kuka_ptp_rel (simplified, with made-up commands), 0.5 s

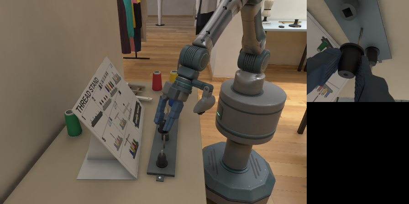R joints -54 28 98 -3 23 4, 438 550 110, 32 41 -85, -79 61 -1, 27. Torso joints 22. Base. Camera 391 1134 558, 13 -85 -51, -99 -14 -2

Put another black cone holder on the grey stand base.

PTP_REL {A1 -0.48, A2 0.25, A3 -0.29, A4 -0.20, A5 0.05, A6 0.25}
GRIP(0.3)
